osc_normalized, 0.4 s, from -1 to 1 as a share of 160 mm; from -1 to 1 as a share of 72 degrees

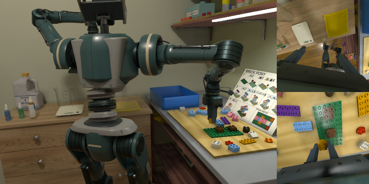R 195 -467 74, -1 -1 -100, -88 -47 1, 30. L 380 260 402, 0 0 -100, 0 -100 0, 110. Base. Camera -897 -471 465, 92 32 -23, 32 -95 -4

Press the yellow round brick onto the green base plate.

[-0.053, 0.099, -0.132, -0.003, -0.001, -0.031, 1.00, 0.000, 0.000, 0.000, 0.000, 0.000, 0.000, -1.00, 0.000, 0.000, 0.000]
